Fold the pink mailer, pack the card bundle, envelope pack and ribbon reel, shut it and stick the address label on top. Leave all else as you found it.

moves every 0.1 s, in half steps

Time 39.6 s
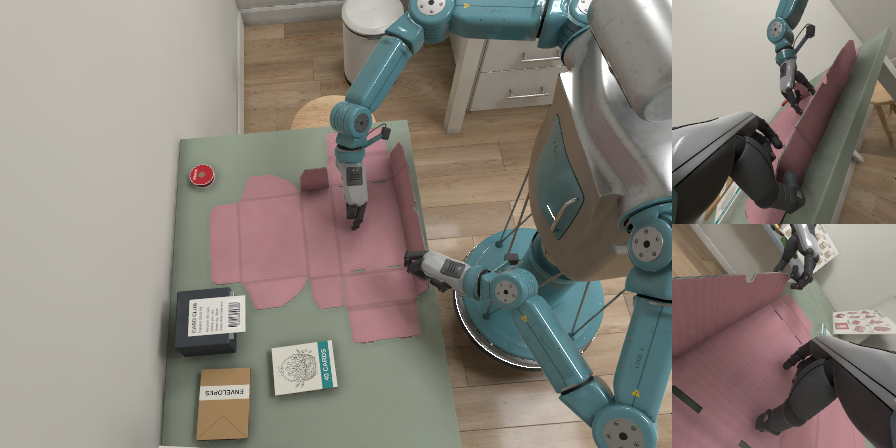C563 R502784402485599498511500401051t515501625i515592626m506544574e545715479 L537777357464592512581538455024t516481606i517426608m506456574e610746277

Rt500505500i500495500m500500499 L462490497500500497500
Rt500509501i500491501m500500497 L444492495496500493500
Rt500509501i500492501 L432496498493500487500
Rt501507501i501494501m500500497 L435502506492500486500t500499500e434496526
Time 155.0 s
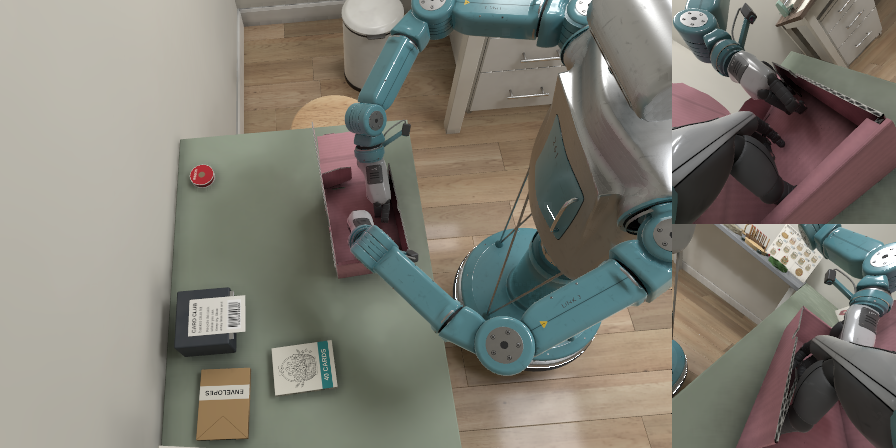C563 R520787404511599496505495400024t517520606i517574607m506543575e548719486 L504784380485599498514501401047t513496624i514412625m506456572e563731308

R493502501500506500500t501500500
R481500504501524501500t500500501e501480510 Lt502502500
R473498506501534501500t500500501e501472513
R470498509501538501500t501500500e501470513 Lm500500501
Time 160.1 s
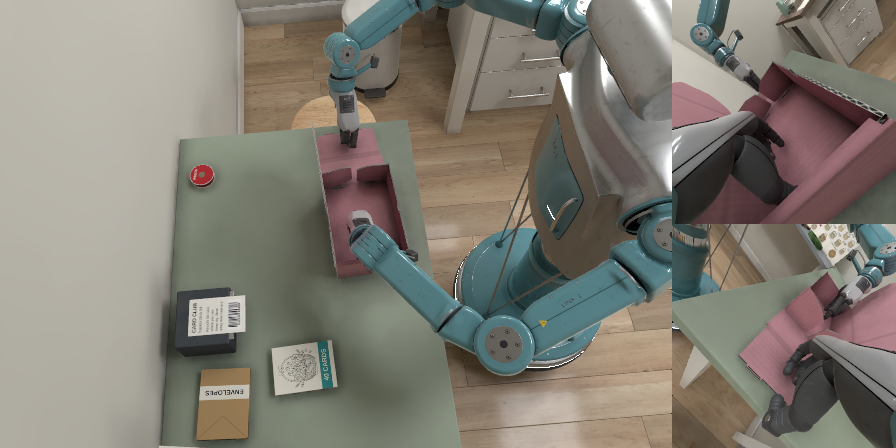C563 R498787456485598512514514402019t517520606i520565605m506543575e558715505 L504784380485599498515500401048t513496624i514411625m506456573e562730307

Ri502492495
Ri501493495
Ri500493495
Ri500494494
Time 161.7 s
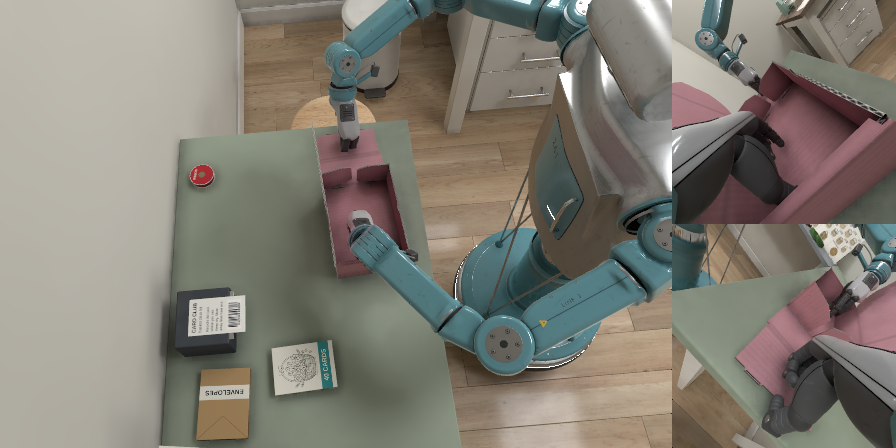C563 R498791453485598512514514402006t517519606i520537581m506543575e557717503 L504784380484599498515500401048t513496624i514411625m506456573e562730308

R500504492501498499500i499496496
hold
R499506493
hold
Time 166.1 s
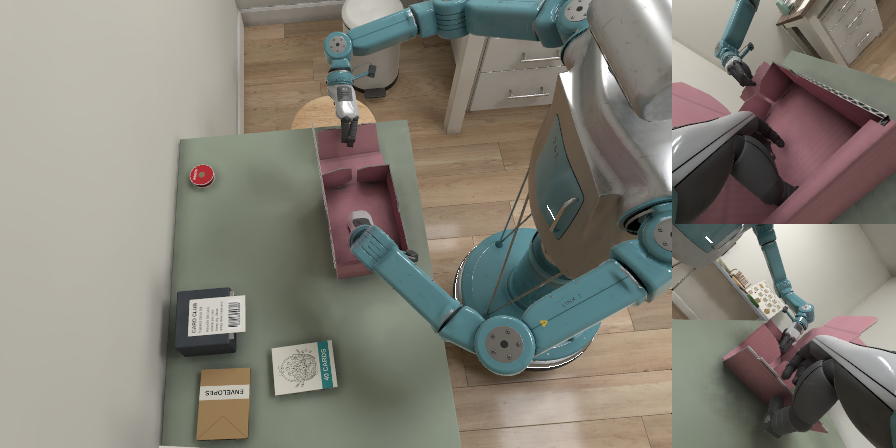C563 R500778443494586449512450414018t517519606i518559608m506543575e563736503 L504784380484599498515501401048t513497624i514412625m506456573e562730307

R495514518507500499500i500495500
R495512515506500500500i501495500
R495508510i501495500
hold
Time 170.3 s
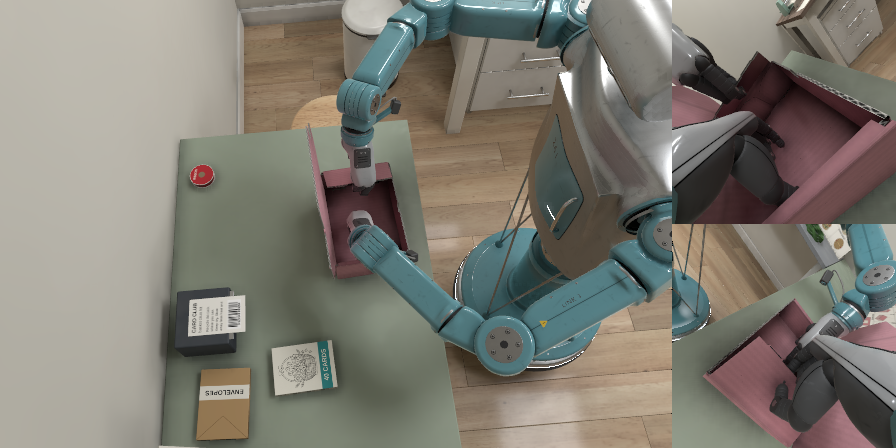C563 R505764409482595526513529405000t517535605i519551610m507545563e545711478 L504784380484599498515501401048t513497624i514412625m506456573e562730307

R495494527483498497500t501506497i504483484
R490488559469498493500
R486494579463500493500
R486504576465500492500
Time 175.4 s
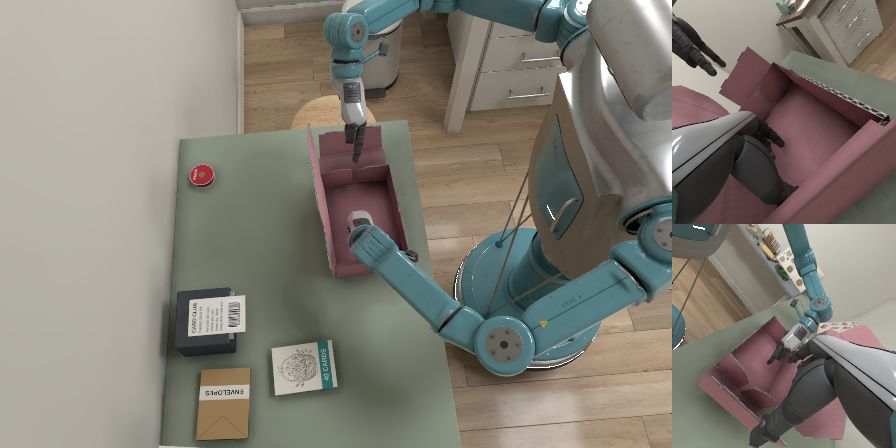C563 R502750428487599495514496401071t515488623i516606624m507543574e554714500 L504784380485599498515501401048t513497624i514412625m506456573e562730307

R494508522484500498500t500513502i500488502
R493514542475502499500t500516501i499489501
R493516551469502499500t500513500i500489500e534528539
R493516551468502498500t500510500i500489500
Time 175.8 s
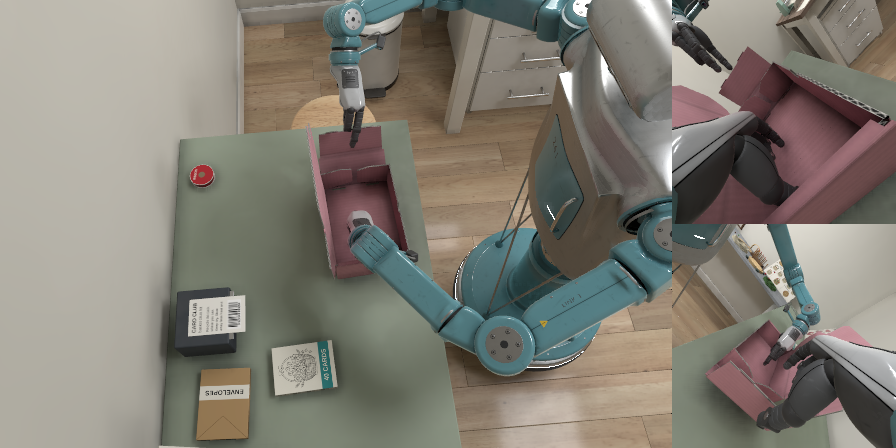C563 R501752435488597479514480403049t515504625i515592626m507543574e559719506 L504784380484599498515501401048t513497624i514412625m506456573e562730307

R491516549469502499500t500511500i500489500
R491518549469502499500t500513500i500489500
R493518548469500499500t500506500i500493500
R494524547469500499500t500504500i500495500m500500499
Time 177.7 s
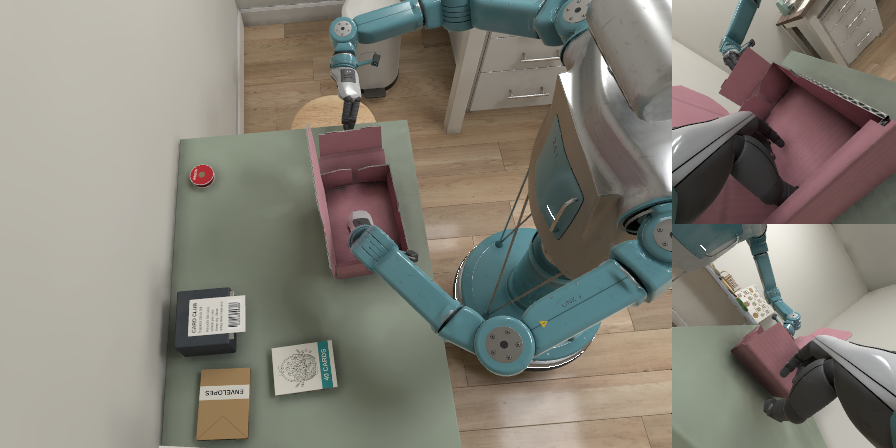C563 R500772449489579440511441420025t515519624i515574625m506544575e567737508 L504784380484599498515501401048t513497624i514412625m506456573e562730307

R501506460493500498500
R503488459490500498500
R503478459490500498500e504516493
R503478459489500497500
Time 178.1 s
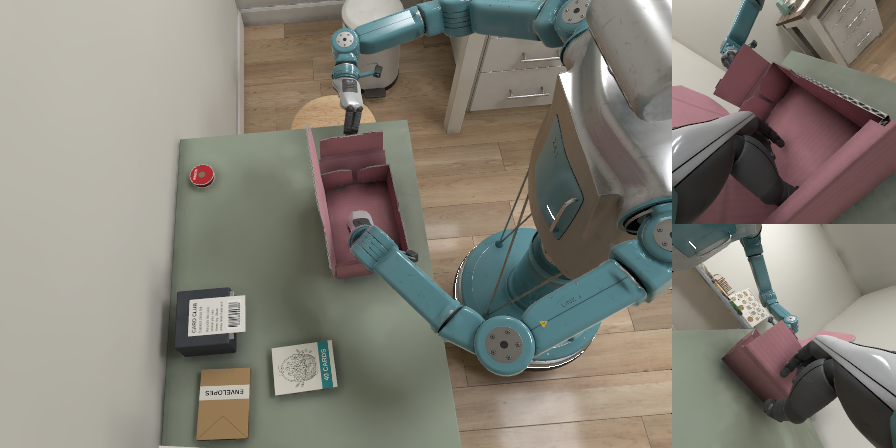C563 R502770440489576435511436424025t515519624i515574625m506544575e567740506 L504784380485599498515501401048t513497624i514412625m506456573e562730307

R503480459487500498500
R503484456487500498500
R503490453489500500500
R503494453490500498500e501526480
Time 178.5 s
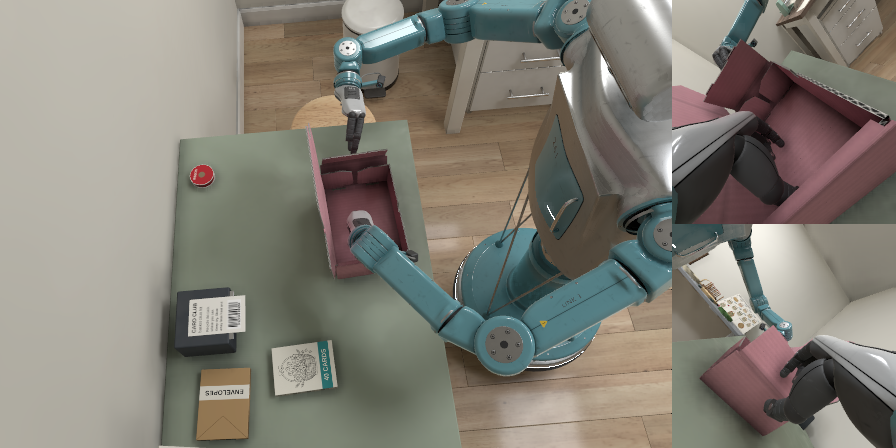C563 R503766432490570430510430429024t515519624i515574625m506544575e567743504 L504784380484599498515501401048t513497624i514412625m506456573e562730307

R503498451490500498500e501526477
R503504453
R503514459511500500500
R501520466528500504500
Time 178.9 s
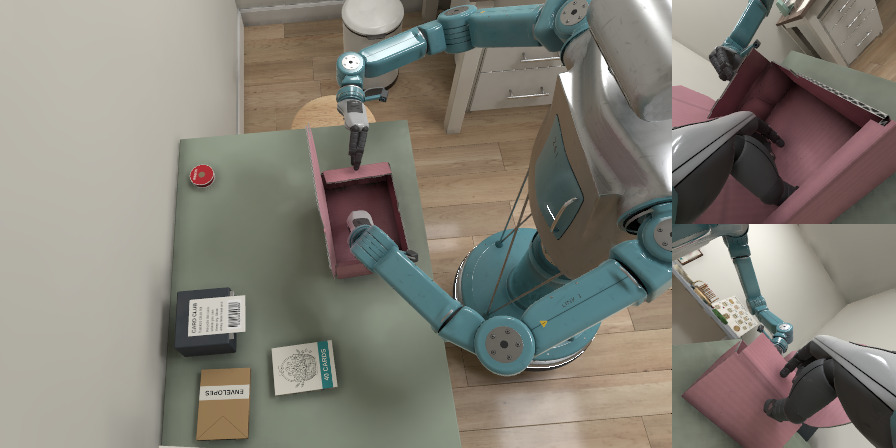C563 R504766422491567427509427432025t515519624i515574625m506544575e567746500 L504784380485599498515501401048t513497624i514412625m506456573e562730307

R498518477535500505500
R499514484537500504500
R500510489538500506500i501500501
R499508490537500504500
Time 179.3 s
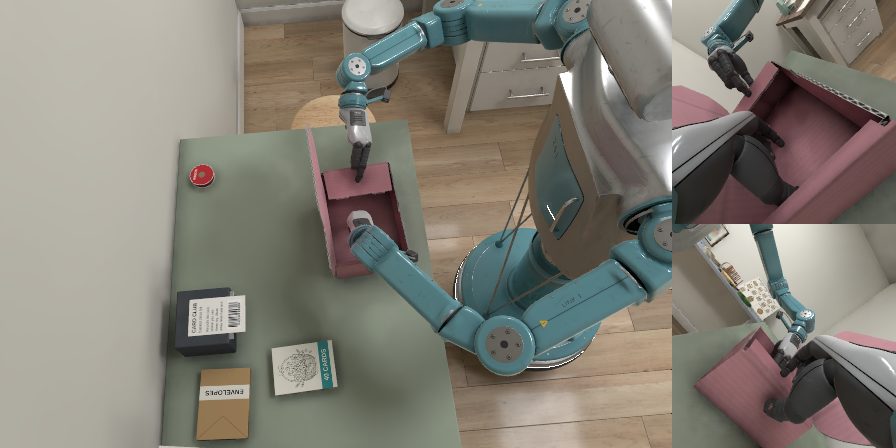C563 R505769418488583446512447416025t515519624i515575625m506544575e563740502 L504784380484599498515501401048t513497624i514412625m506456573e562730307

R497506494523500501500
R497506497508500500500
hold
hold
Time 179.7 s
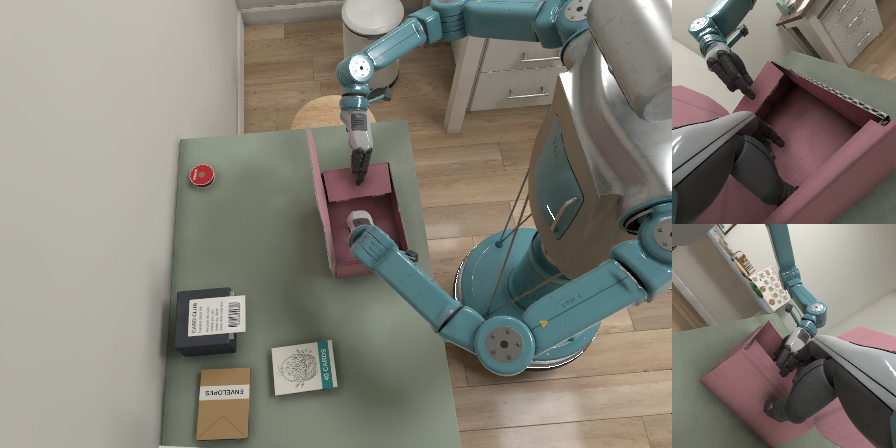C563 R505770418486590458513460409025t515519624i515575626m506544575e562737502 L504784380484599498515501401048t513497624i514412625m506456573e562730307

R497508500t500502500i500498499
R497510500t500504500
R496512501
R496514504t500504500i500499500
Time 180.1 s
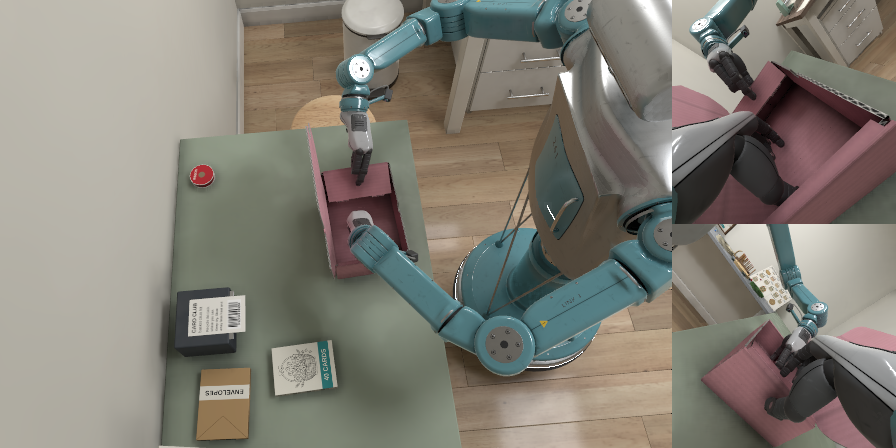C563 R505771418486590458513460409022t515522624i515575625m506544575e562737501 L504784380484599498515501401048t513497624i514412625m506456573e562730307

R496514507i500501500
R496514507t500503500
R497512506501500499500t500503500
R496510504503500500500
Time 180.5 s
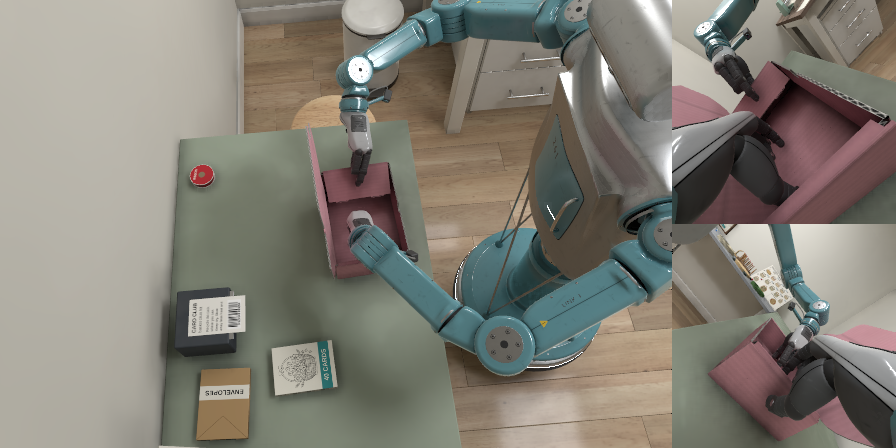C563 R505773419486590459513460409020t515525624i515577625m506544575e562738501 L504784380484599498515501401048t513497624i514412625m506456573e562730307

R496510504t500503500i500500501
R496510507i500500501
R496510507501500499500t500502500i500499500e498492504
R496510504504500499500t500502500e497492503
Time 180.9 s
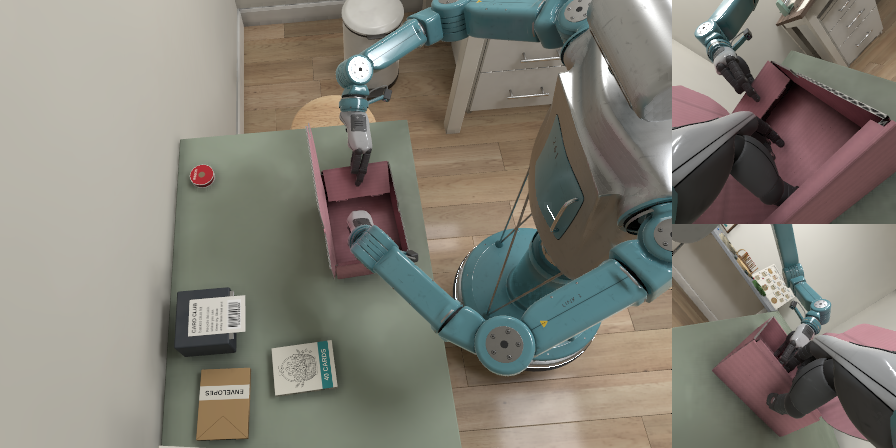C563 R505774420485590460513461409018t515528624i515579626m506544574e562737502 L504784380484599498515501401048t513497624i514412625m506456573e562730307

R497510500t500502500
R497510494
Rt499502501i500499500
hold
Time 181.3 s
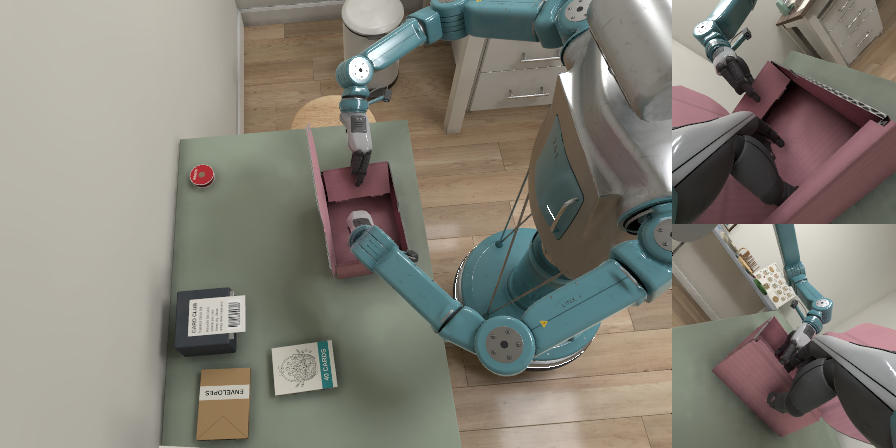C563 R505774420485591461513463408016t515530624i515578626m506544573e562736502 L504784380484599498515501401048t513497624i514412625m506456573e562730307

Rt500504499i501493499
Rt501504498i501492499m500500499
Rt501506498i501491499m500500498
hold
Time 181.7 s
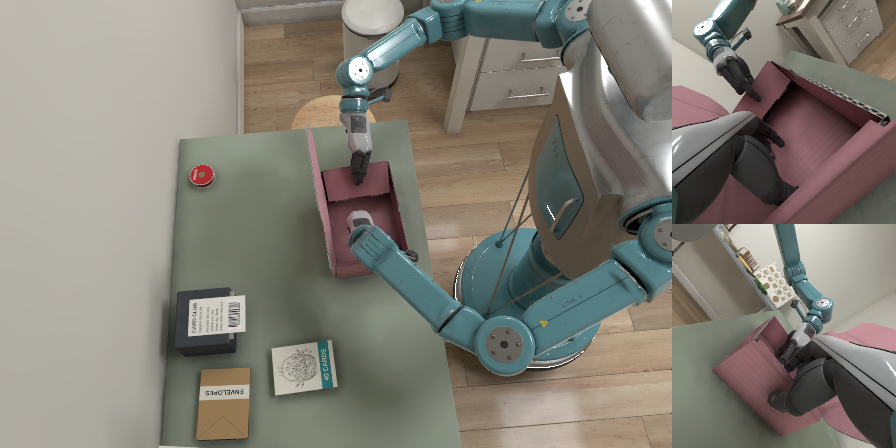C563 R504774420485591461513463408014t515530624i515575625m507544572e562736502 L504784380484599498515501401048t513497624i514412625m506456573e562730307

R499508499
Ri500496500m500499500
hold
hold
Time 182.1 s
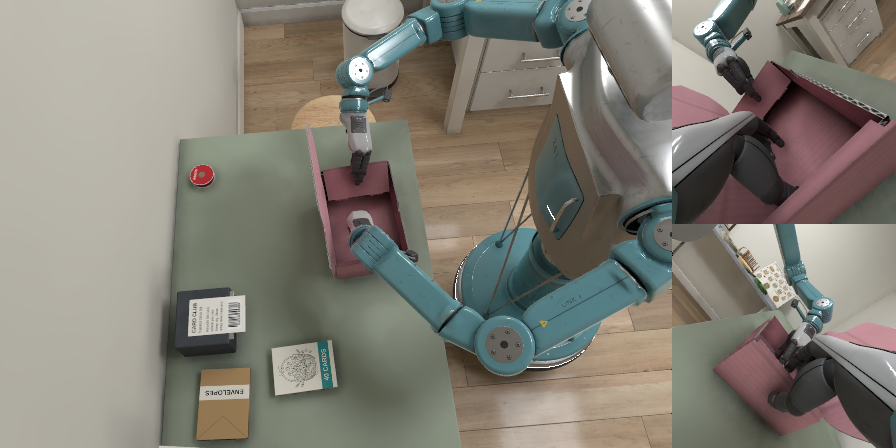C563 R505774420485591461513463408013t515530624i515574625m506544571e562736502 L504784380484599498515501401048t513497624i514412625m506456573e562730307

hold
R499514493496500498500
R500520489493500498500
R499524490
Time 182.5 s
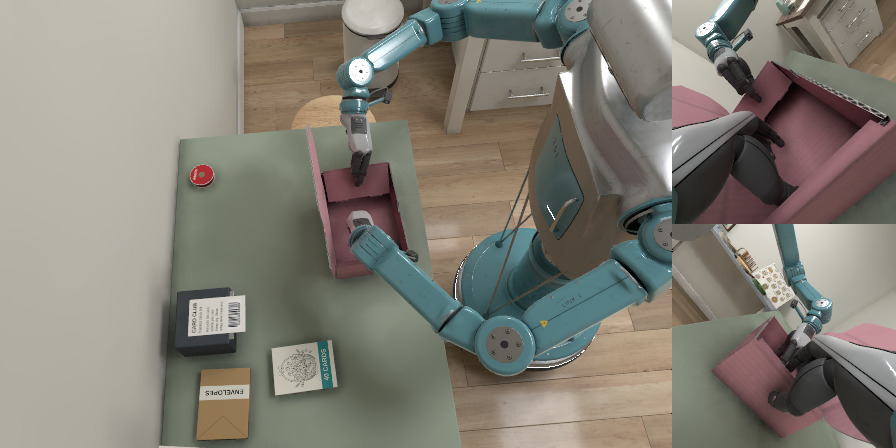C563 R505774419485590459513461409013t515530624i515574625m507544570e562737502 L504784380484599498515501401048t513497624i514412625m506456573e562730307

R499528493497498497500
R499532493501498499500i501495499m500500501
R499534493507498499500t501506499
R500536494516500499500
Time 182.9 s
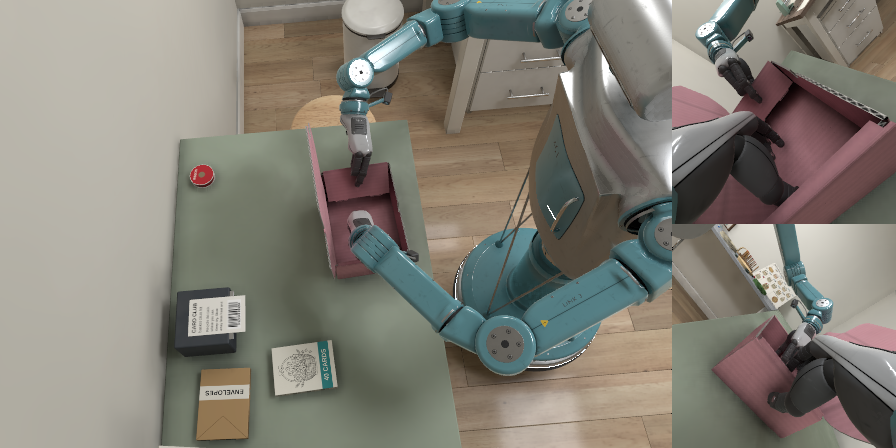C563 R504775419484591461513462408014t515530624i515572625m507545568e562737501 L504784380484599498515501401048t513497624i514412625m506456573e562730307

R500538497521500499500
R500540500523498498500
R500542500523498498500
R501542501523498498500
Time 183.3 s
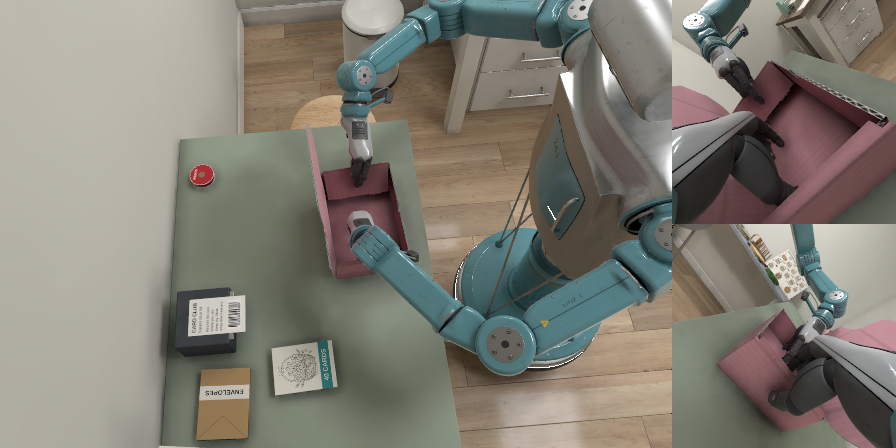C563 R504776419482595475514477404011t515532624i516570625m507545565e559733500 L504784380484599498515500401048t513497624i513411625m506456573e562730307

R501540504520498498500t500507498i500496499
R501540504513500496500t500508498i500494499m500499506
R501540504506500497500t501508498i501494499m500499505
Rt501509498i501494499
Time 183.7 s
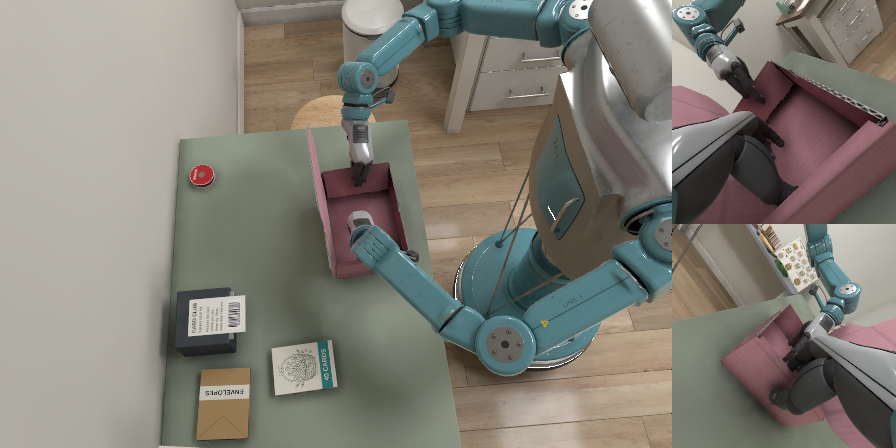C563 R504776419480597483514486402007t515534623i516567624m507545564e558731499 L504784380484599498515500401048t513497624i513411625m506456573e562730307

Rt501510498i501493499
Rt501511497i501492499
Rt501513496i501491498m500498505
Rt501514496i501490498
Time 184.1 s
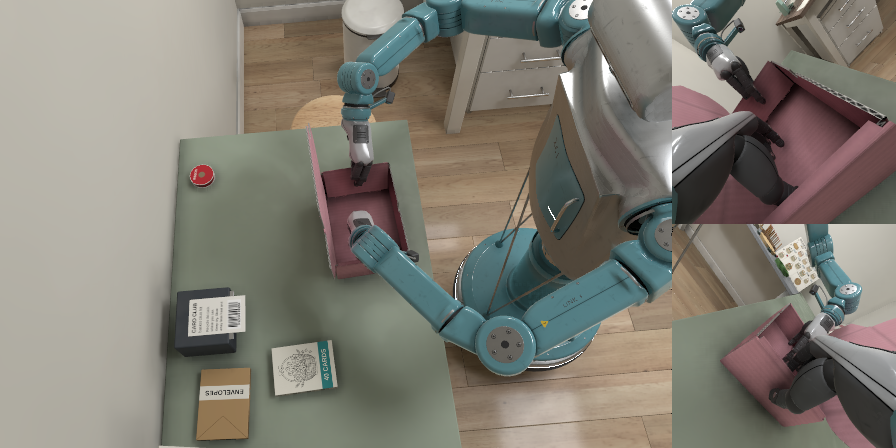C563 R504776419480597483514486402006t515534624i516566625m507545564e558731499 L504784380484599498515500401048t513497624i513411625m506456573e562730307

Rt501515495i501489497m500499504
Rt501516495i501489497
Rt501517494i501488496
Rt502518494i502487496m500498503
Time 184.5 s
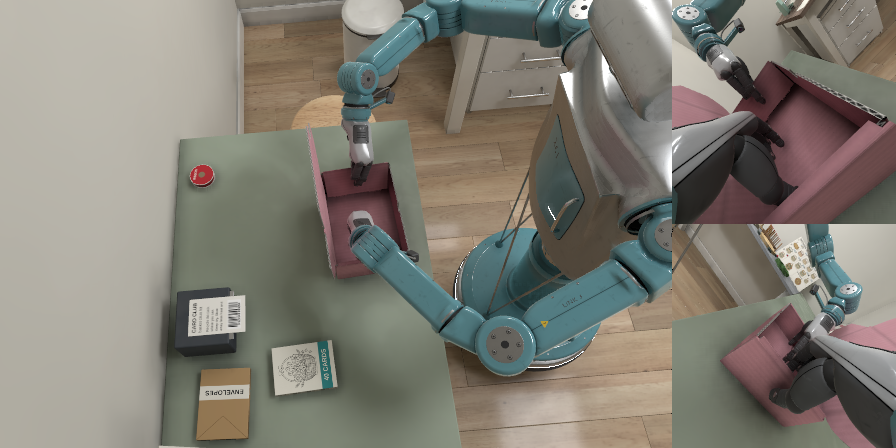C563 R504776419480597484514486402006t515535624i516565624m507546563e558731499 L504784380484599498515500401048t513497624i513411625m506456573e562730307

Rt502518493
Rt502519493i502486496
R501536504t502520492i502485495m500498502
R501532504495498494500
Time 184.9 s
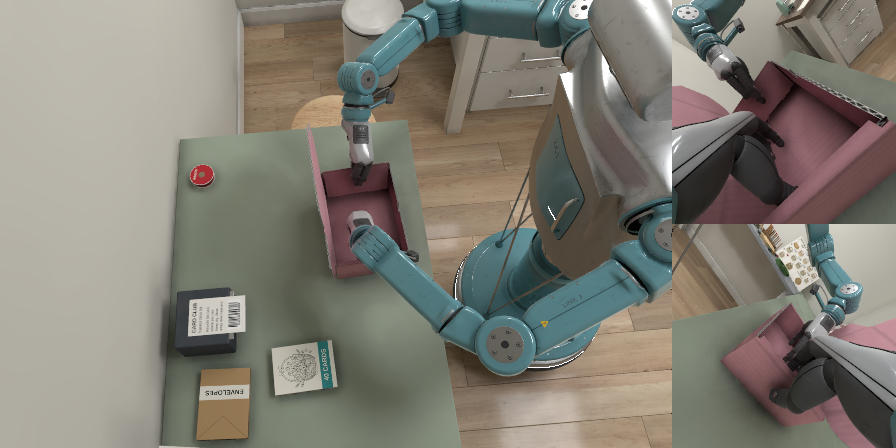C563 R504776419480597484514487402005t515535624i516564624m506546563e557731499 L504784380484599498515500401048t513497624i513411625m506456573e562730307

R501530501486498494500t502517494i502488496m500499501
R501528501476500492500t501515495i501491497m500499500e517528506
R501526501469500490500t502514496i501493498
R501526499466500493500t502513496i501494498
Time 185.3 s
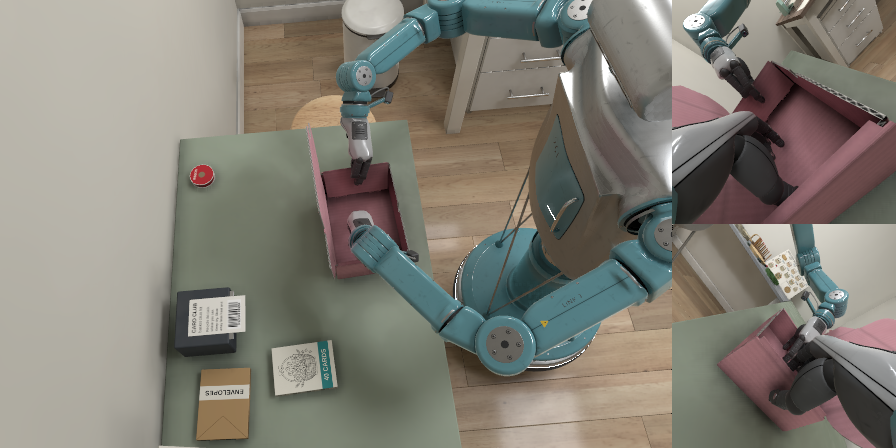C563 R504776419484594470513472405008t514533624i516564624m506547563e560734501 L504784380484599498515500401048t513497624i513411625m506456573e562730307

R500526497470500495500i501495499
Rt502513497i500496499
R500526494493498496500t502512497
Ri500496499
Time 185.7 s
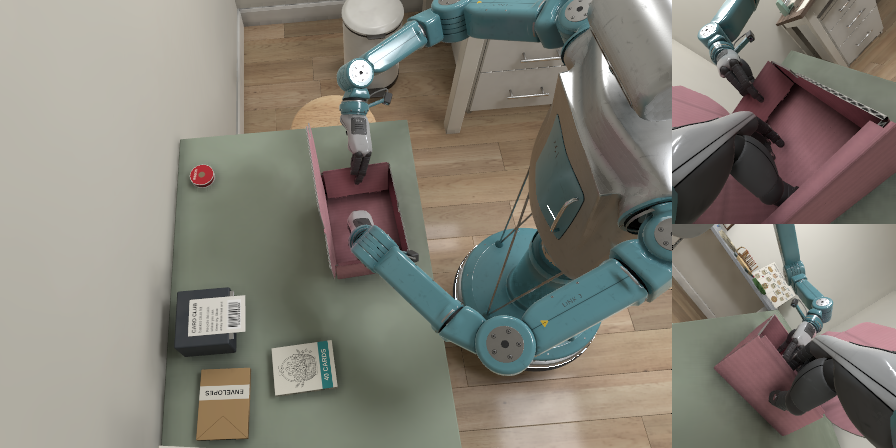C563 R504776419485590459513461409009t514532624i516564624m506547563e562738501 L504784380484599498515501401048t513497624i514412625m506456573e562730307

hold
Rt503519494i502489497
Rt504529488i503479492m500497501
R500528492t504530487i503478491
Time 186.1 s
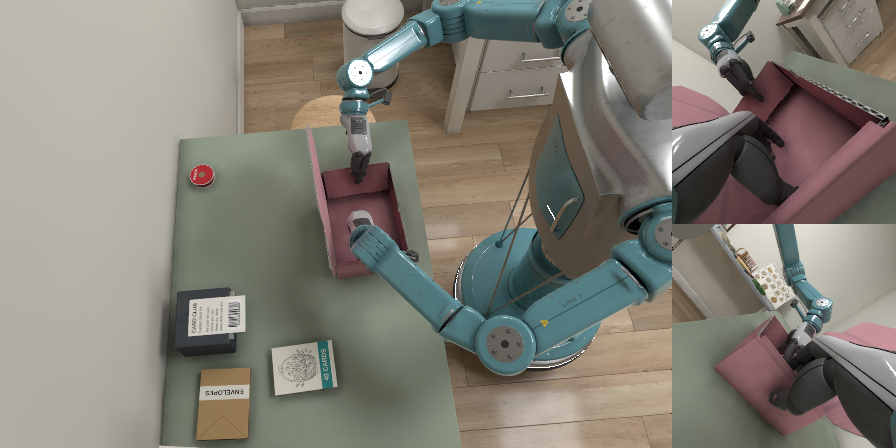C563 R504776419485590459513461409008t514532624i516563624m506547563e562738501 L504784380484599498515501401048t513497624i514412625m506456573e562730307

hold
R500530492503498497500t505530487m500498500
R499532493513498499500t505531487i504479491
R500532494521498499500t505532486i504478490
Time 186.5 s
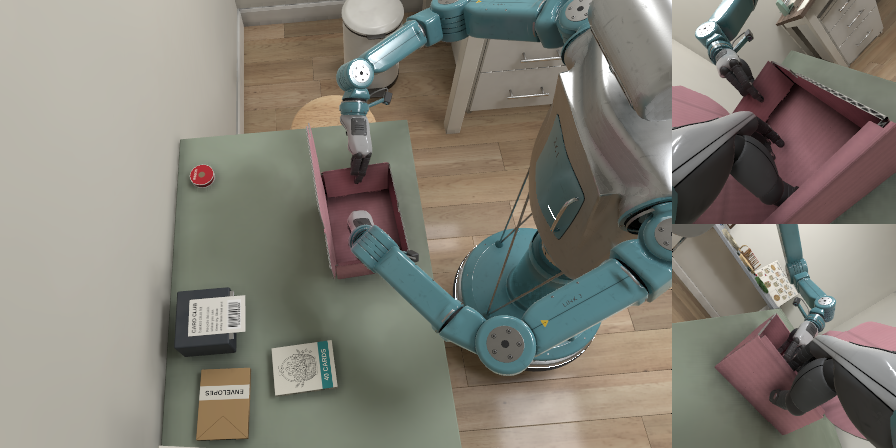C563 R504776419484592464513466407006t514533624i516562624m506547562e561736501 L504784380484599498515501401048t513497624i514412625m506456573e562730307

R502534496523498501500
R500536497521498499500
R500538500523498498500
R500538503520500498500
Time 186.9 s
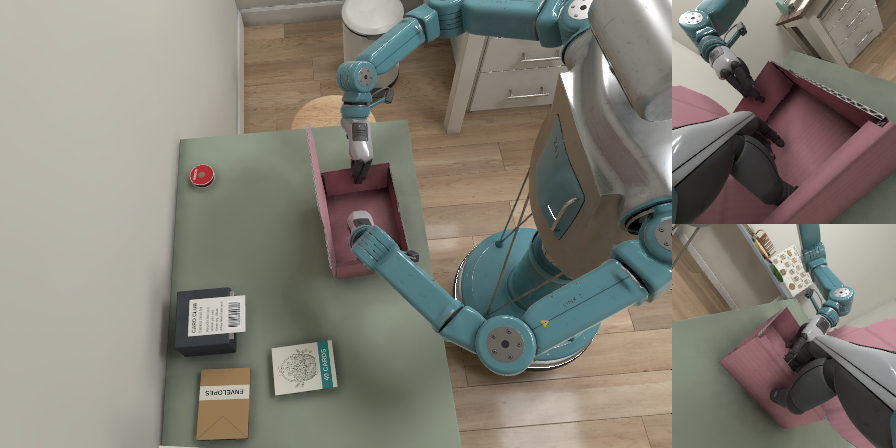C563 R504776419482596480514482403003t515535623i516561623m506546561e558732500 L504784380484599498515500401048t512497624i513411625m506456573e562730307

hold
hold
hold
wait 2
R500532503496498496500t503523490i502485495m500499502
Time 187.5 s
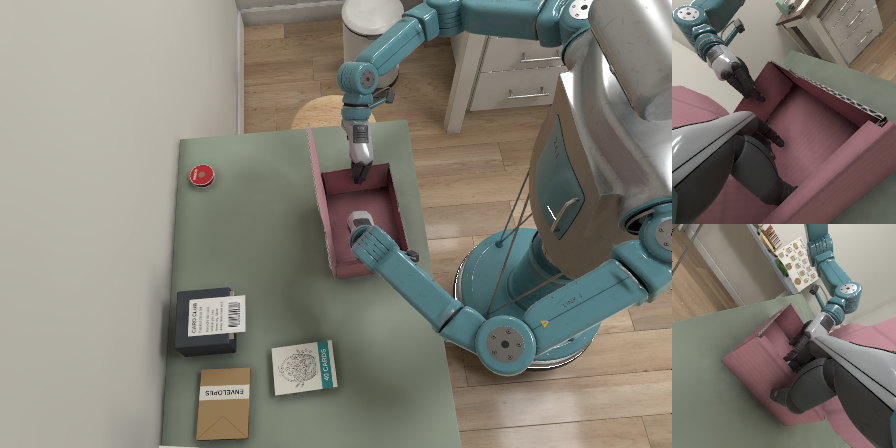C563 R504776420481597484514486402002t515536623i516560623m506546560e558731499 L504784380484599498515500401048t512497624i513411625m506456573e562730307

R501528501489498494500t503519493i502490497e508516503
R500526500480500494500t502516494i501493498e514522506
R500524500475500494500t502514496i501495499
R500522500472500493500t502513496i501496499
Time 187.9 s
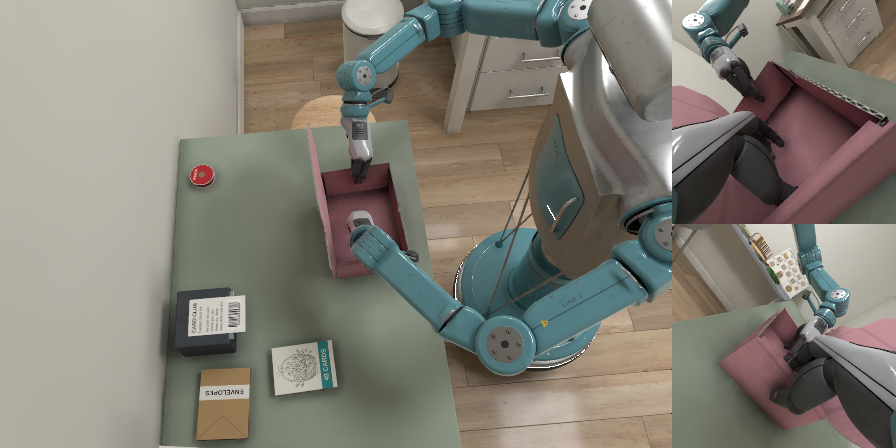C563 R504776419483595472514474404005t514534624i516561623m506547562e560733501 L504784380484599498515500401048t513497624i514411625m506456573e562730307

R500522497472500493500t502513496i501497499
R500522497480500497500t502513496i500497499
Rt502512496i500498499
Rt502512497
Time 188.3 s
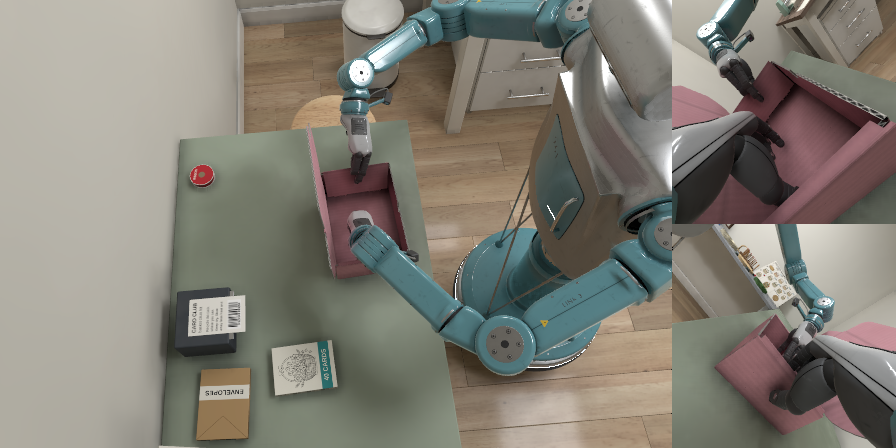C563 R504776419484591461513462408007t514533624i516563624m506547562e562737502 L504784380484599498515501401049t513497624i514411625m506456573e562730307

hold
Rt502513496i500496499
Rt503523492i502487496m500498502
Rt505532486i504477491m500498501
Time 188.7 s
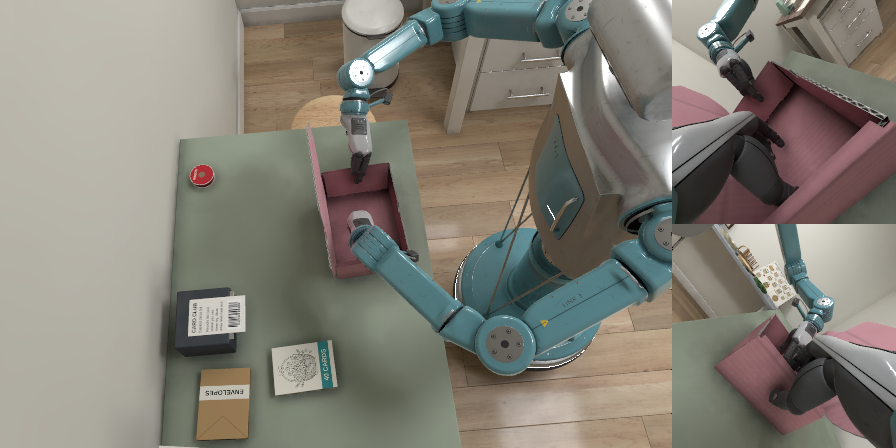C563 R504776419484591461513462408007t514533624i516563624m506547562e562737502 L504784380484599498515501401049t513497624i514411625m506456573e562730307

R500522494499498496500t505532486
R500522492502498496500i503479491
R500524492509498497500
R502524493516498499500m500499500
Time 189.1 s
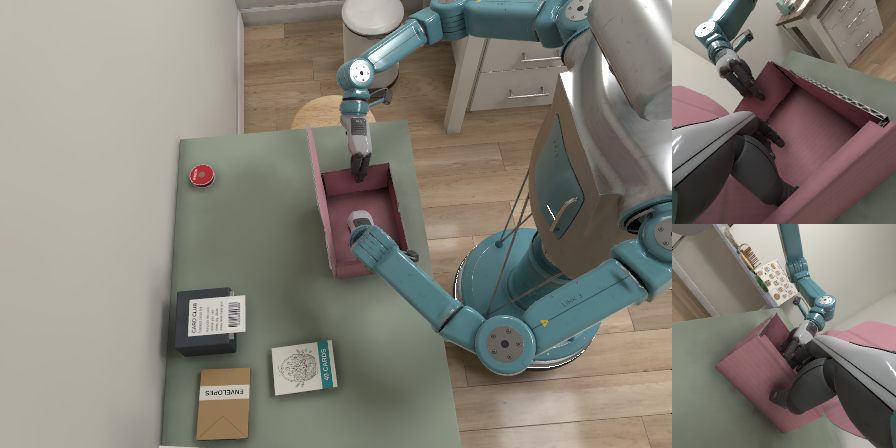C563 R504776419484591463512464407004t515534624i520560623m506546563e561736501 L504784380484599498515501401049t513497624i514411625m506456573e563730307

R502526496521498499500
R502528496523496498500
R503528497521496499500
R501530499520498498500
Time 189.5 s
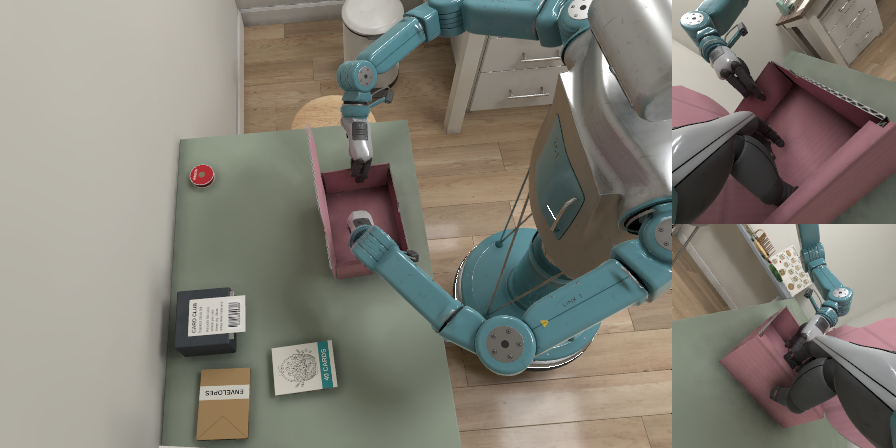C563 R504776420481596478514481403001t515537623i520558623m506546561e559732500 L504784380484599498515501401048t513497624i514411625m506456573e562730307

R501530499513498496500
hold
hold
hold
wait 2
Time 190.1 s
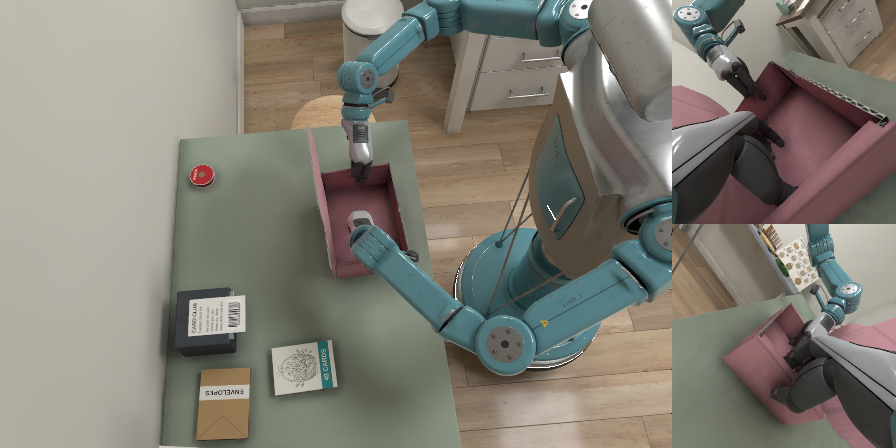C563 R504776420480597484514486402000t515537623i520557623m506546561e558730500 L504784380484599498515501401048t513497624i514411625m506456573e562730308

R503530497
R503532494
R503536494
R503538494
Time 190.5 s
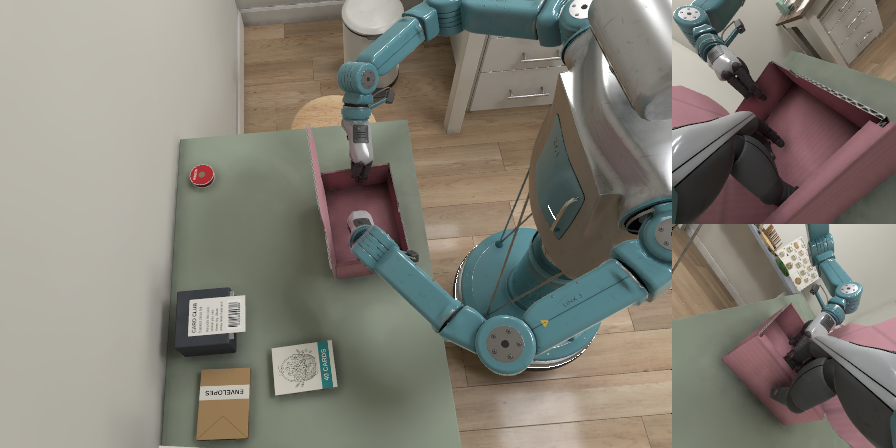C563 R504776420480597484514486402000t515537623i520556622m506546561e558730499 L504784380484599498515501401048t513497624i514411625m506456573e562730307

R503540494
R503542494
hold
hold
hold
